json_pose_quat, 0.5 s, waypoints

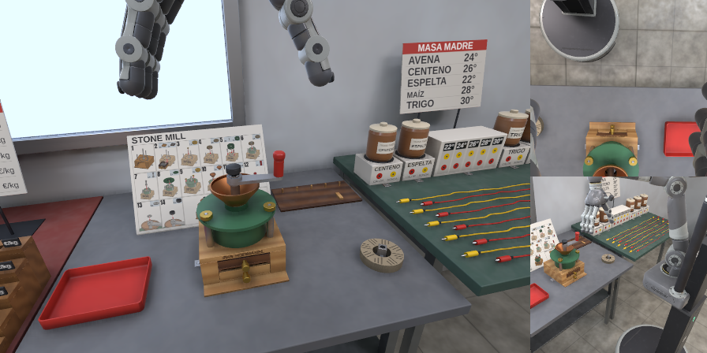R 396 300 501, -24 0 -97, -1 100 0, 152, tips 0 -92 176, 30 90 178, 0 90 178, -30 90 178. Base. Camera 84 320 533, 89 -14 -44, -17 -98 -3
{"arm": {"position": [0.396, 0.300, 0.501], "rotation": [0.122, 0.003, -0.992, -0.001], "gripper": 0.152, "thumb": [0.000, -0.092, 0.176], "index": [0.030, 0.090, 0.178], "middle": [0.000, 0.090, 0.178], "ring": [-0.030, 0.090, 0.178]}, "base": [0.000, 0.000, 0.000]}

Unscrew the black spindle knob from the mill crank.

{"arm": {"position": [0.395, 0.302, 0.501], "rotation": [0.122, 0.003, -0.993, 0.000]}, "base": [0.035, -0.001, -0.025]}
